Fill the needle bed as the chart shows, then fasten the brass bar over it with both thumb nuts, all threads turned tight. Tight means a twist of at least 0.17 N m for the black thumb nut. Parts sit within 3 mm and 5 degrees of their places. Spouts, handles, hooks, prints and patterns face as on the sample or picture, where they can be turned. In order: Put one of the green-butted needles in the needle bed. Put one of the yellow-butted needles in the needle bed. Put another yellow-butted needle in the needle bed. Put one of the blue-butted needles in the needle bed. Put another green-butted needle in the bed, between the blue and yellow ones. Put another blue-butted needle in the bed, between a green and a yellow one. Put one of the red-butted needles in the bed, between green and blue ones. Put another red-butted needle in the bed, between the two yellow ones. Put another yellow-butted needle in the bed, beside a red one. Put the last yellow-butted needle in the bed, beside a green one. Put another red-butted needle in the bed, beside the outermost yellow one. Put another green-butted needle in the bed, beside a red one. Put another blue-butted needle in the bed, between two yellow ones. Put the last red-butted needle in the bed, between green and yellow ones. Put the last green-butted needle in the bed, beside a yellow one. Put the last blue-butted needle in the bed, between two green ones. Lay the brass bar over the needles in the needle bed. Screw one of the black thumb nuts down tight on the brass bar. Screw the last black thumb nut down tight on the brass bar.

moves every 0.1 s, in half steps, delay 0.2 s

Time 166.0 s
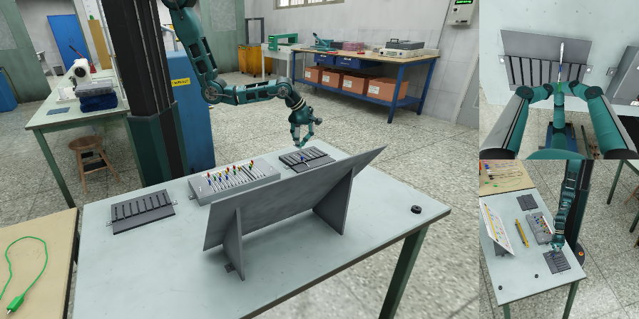C528 R551615491501600500400501498002t500491652i509505651m493504651e471559506

R384502447498504500500i493494496
R386500446i493494496
R386500444500504502500i493493496
R388502446498504502500i493493495
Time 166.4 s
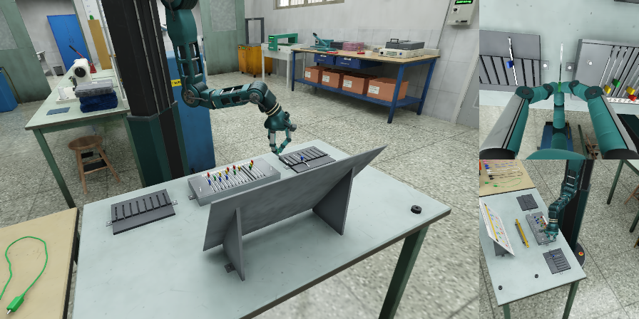C528 R526615480501600500400501501002t500491652i509505651m493504651e451562509

R393502449498504502500i493493495
R406502457i493493495
R431506466498502500500i493493495
R459514477i493493495m504497498
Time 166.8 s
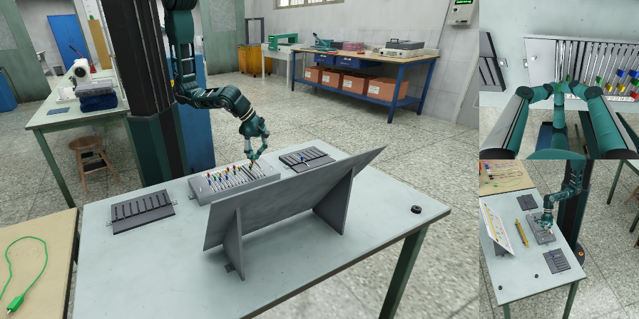C528 R503615469501600499400501503002t500491652i509505651m493504651e441562518

R481524487500502502500t501506497i495494496m502498499
R495526495t500505497i496495497m501499500
R500520498i496494497
R500510500i496494497m501499499
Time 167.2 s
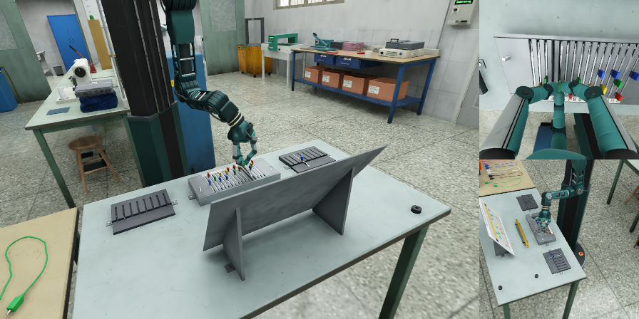C528 R495619466501600500400501505003t500491652i509505651m493504651e441561522

Ri495494497m501499499
Ri495494497m501499499
Ri495494497
Ri495494496
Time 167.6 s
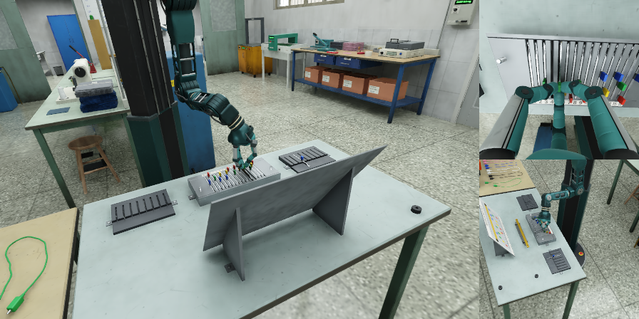C528 R495621465501600499400501505003t500491652i509505651m493504651e441561522

Ri495494496
Ri495494496
R500502502500500498500i496494497
R498502502499502494500i496494497
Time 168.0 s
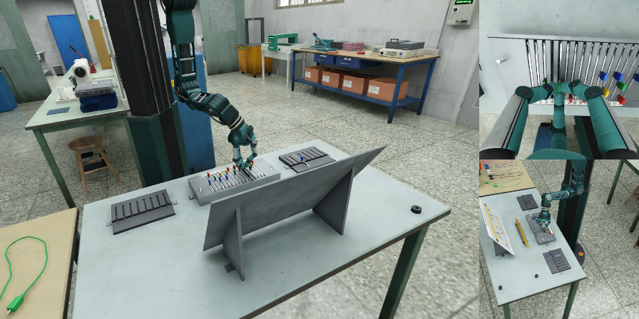C528 R495621465501600499400501505003t500491652i509505651m492504651e441561522

R498504502499502494500i496494497
R498508502i495494497
R500512502i495494497m501499500
R500512500i495494497
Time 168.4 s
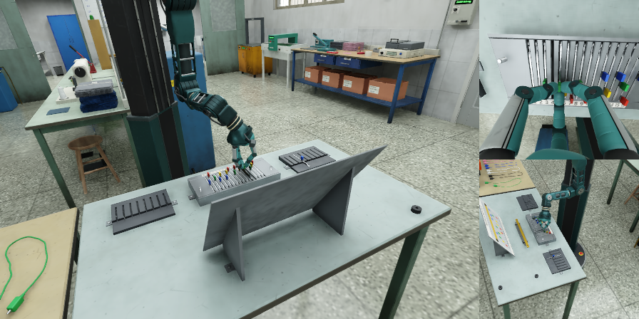C528 R495621466504600499400504505003t500491652i509505651m492504651e441561523

R500510500i495494496
R500506500i495494496m501499499
Ri495494496m501499499
Ri495494497m501499499
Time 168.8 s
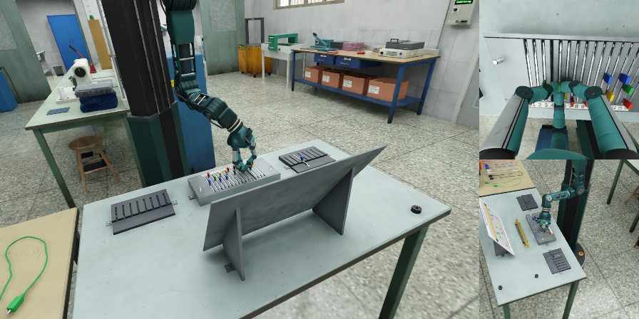C528 R495624466504600499400504505003t500491652i509505651m492504652e440561524

Ri495494497
Rt501504498i496495497
Rt500502499i498498499m500499500
Rt500499500i501500500m499500500
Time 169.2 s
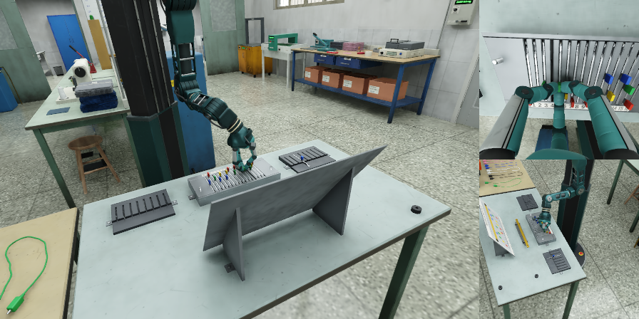C528 R495624466504600499400504505003t500491652i509505651m492504652e440561524

Rt500499500m499501500
Rt500498500i502501500m498501500
Rt500498500m497502500
Rt500497499i502501499
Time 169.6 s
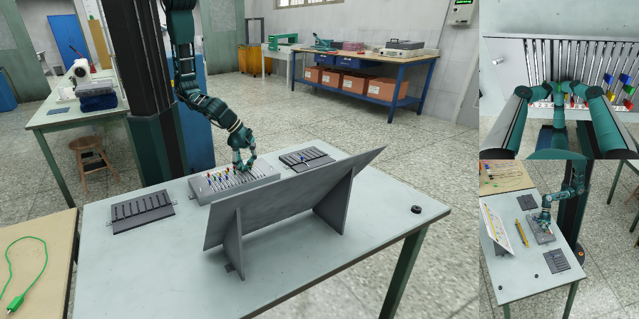C528 R495624466504600499400504505006t500489652i511506652m492505652e440561524

Rt500498500i502501500m497502500
Rt500498500
Rt500498501m498501501
R498498500m498501501
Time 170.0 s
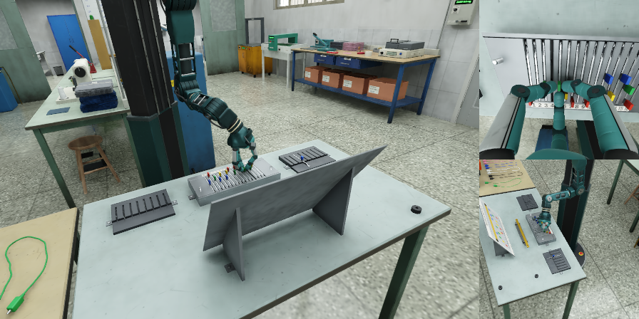C528 R495624466504600499400504505011t500486651i512507651m489507652e440561524

R498496498i501500501
R498490500
R500480500
R502472502
R513478504
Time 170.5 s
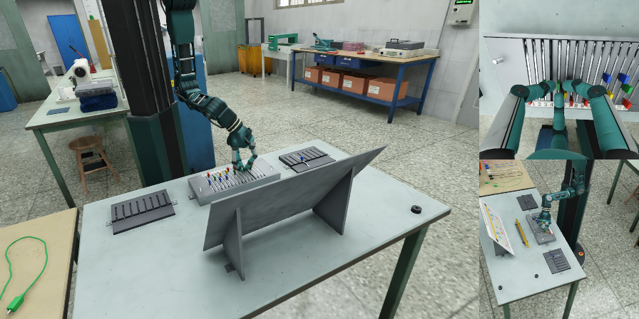C528 R495623466504600499400504505015t500485652i514508652m487508652e440561524

R526488509
R552494519
R579498530
R599502538500502502500
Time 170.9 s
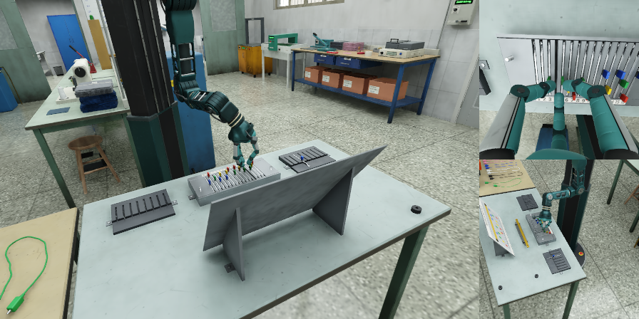C528 R497618467504600499400504505015t500485652i514508653m487508652e440561523

R608502543
R614500544502502502500
R614500544
R614500544502502500500
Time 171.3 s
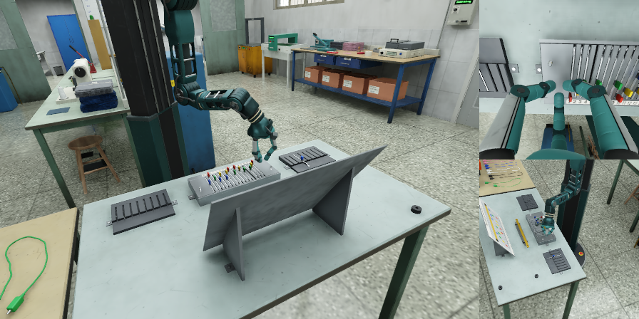C528 R519618475502600499400502506015t500485652i514508653m487508652e447562511

R610502544502502500500
R601502540500502500500
R590504534500502500500
R564512525
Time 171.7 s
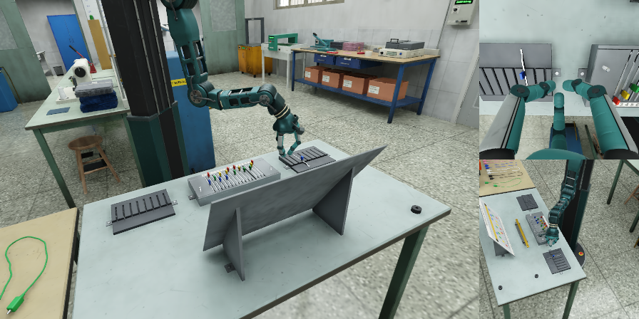C528 R540619483501600500400501507015t500485652i514508653m487508652e460562506

R537524515502500500500
R516534507
R504536501
R500528500
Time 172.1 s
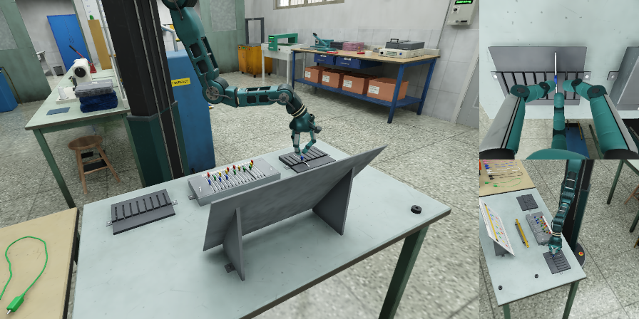C528 R555622489500600500400500508015t500485652i514508653m487508652e473559505

R500516500
R500508500
hold
hold
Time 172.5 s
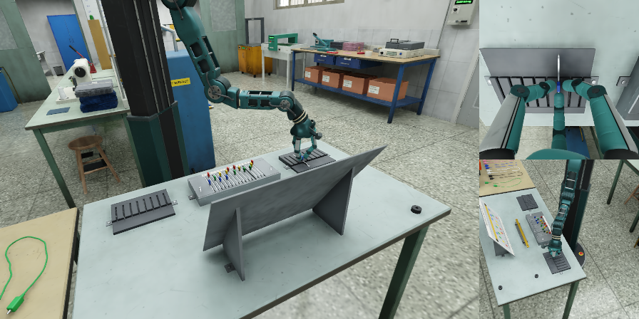C528 R556628489500600500400500508015t500485652i514508653m487508652e474558504

hold
Rt500505500i496497500m504498500
hold
Rt500505500i495497500m505497500
Rt500505500i495497500m505497500
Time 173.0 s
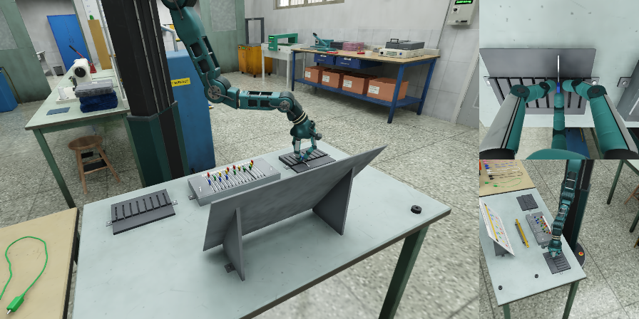C528 R555628489500600500400500508014t500485652i513508653m487508653e474558504

Rt500499500i499500500m505497500
Rt500502499i496498498m503498498
Rt500506497i492495495m507496495
Rt500509495i489494493m507496494
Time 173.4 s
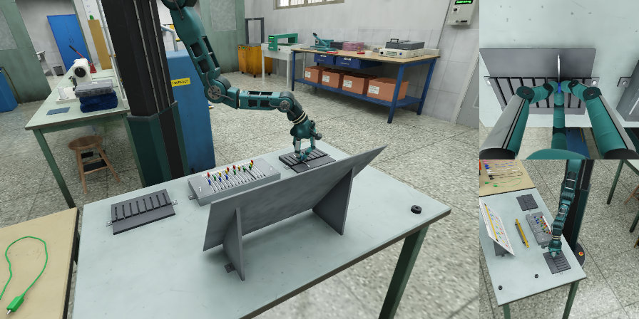C528 R556628489500600500400500508005t500489653i510506654m491505654e474558504

R502496500t500508496
R500490500
R500476500m506497497
R498456500
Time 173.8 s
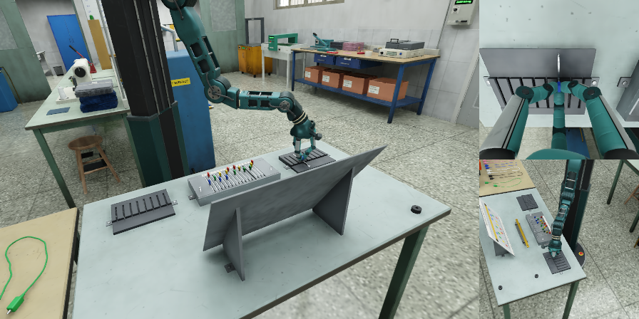C528 R556628489500600500400500508002t500490652i508505652m493504651e474558504

R493446495i491494494
R477452488
R455466478i491493494
R426484465i491493495
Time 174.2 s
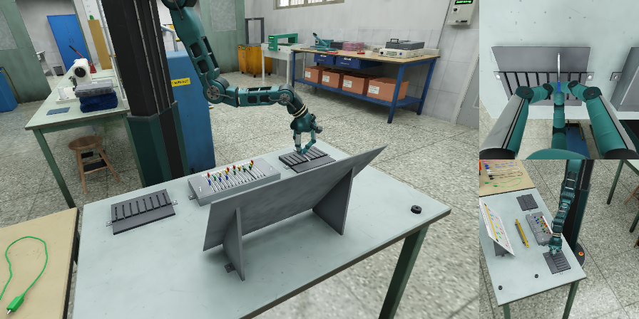C528 R555620488501600500400501508002t500490652i508505652m493504651e473559505

R404496455i491493495
R391500449i491493495m505496497
R384500447i491493494
R384500445i491493494
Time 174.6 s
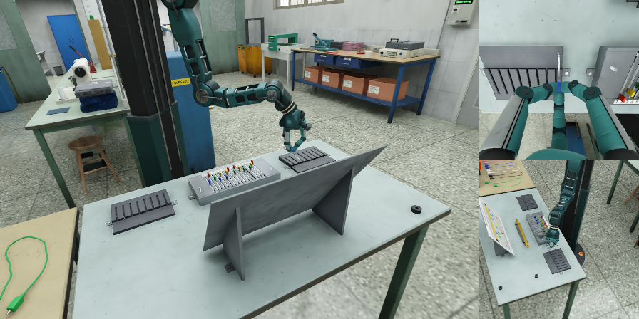C528 R541615482501600500400501508002t500490652i508505652m493504651e461561506

R386502444i491493494
R390502447i492493494
R406502455i492492494m505496497
R431506466i492492494m505496497
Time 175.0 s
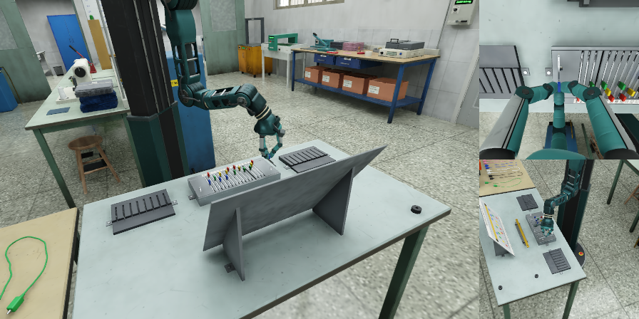C528 R516615470501600500400501508002t500490652i508505652m493504651e446562512

R455514478i492492494m505496497
R480524490i492492494m505496497
R495526497i492492494m504496497
R500520498i492492494m504497497
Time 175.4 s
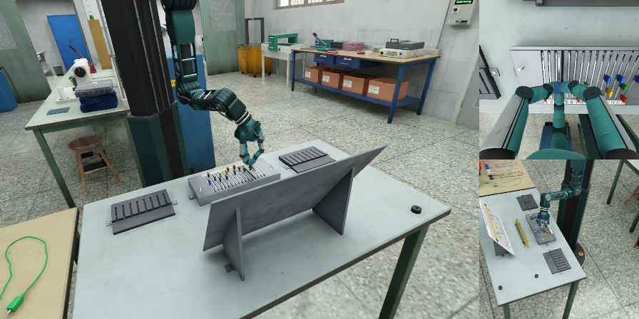C528 R501616463501600500400501508002t500490652i508505652m493504651e443562518

R500510498t501508496i492492494m504497497
R500504500i492492495m504497498
Ri492492495m504497498
Ri492492495m504497498
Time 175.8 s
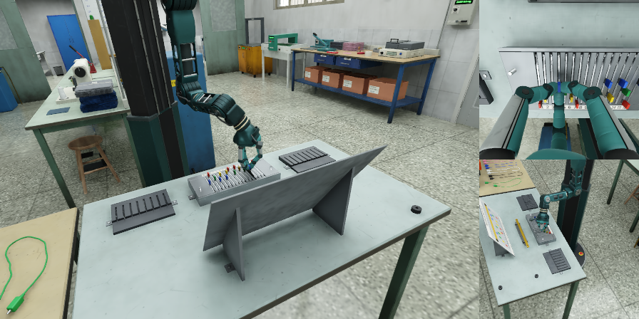C528 R500621463500600500400500508002t500490652i508505652m493504651e443562518

Ri492491494m504497497
Ri492491494m504497498
Ri492491494m504497498
Rt501508496i492491494m504497498
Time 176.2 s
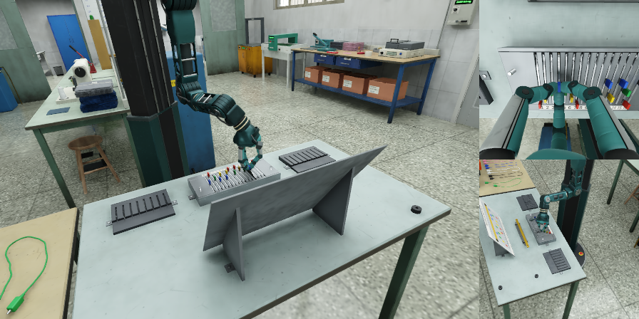C528 R500621463500600500400500508002t500490652i509505652m493504651e443562518

R498502502498502500500t501508496i492491494m504497498
R499506504t501508496i492491494m504497498
R499508504t501508496i492491494m503497498
R500510502t501508496i492491494m503497498
